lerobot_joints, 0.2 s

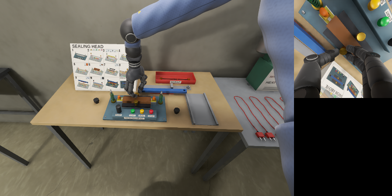R joints 119 15 -122 105 -60 21 50, 726 13 63, 0 0 -100, -61 79 0, 19, tips 0 -22 176, 15 18 177, -15 21 177. Torso joints 602. Base. Head -4 43. Camera 139 -9 572, 72 -5 -69, -7 -100 0
{"j1.pos": 118.7, "j2.pos": 14.7, "j3.pos": -122.0, "j4.pos": 104.8, "j5.pos": -60.1, "j6.pos": 20.8, "j7.pos": 49.9, "grip.pos": 12, "thumb_x.pos": 0.0, "thumb_y.pos": -21.9, "thumb_z.pos": 175.8, "index_x.pos": 15.2, "index_y.pos": 18.3, "index_z.pos": 177.3, "middle_x.pos": -15.2, "middle_y.pos": 20.8, "middle_z.pos": 177.2, "t1.pos": 601.7, "forward.pos": 0.0, "left.pos": 0.0, "turn_left.pos": 0.0, "pan.pos": -4.0, "tilt.pos": 43.4}

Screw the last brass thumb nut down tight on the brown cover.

{"j1.pos": 119.6, "j2.pos": 14.0, "j3.pos": -123.6, "j4.pos": 104.8, "j5.pos": -58.4, "j6.pos": 21.5, "j7.pos": 37.3, "grip.pos": 11, "thumb_x.pos": 0.0, "thumb_y.pos": -20.9, "thumb_z.pos": 175.1, "index_x.pos": 15.2, "index_y.pos": 17.3, "index_z.pos": 177.1, "middle_x.pos": -15.2, "middle_y.pos": 20.6, "middle_z.pos": 177.3, "t1.pos": 602.9, "forward.pos": 0.0, "left.pos": 0.1, "turn_left.pos": 0.0, "pan.pos": -4.0, "tilt.pos": 43.4}
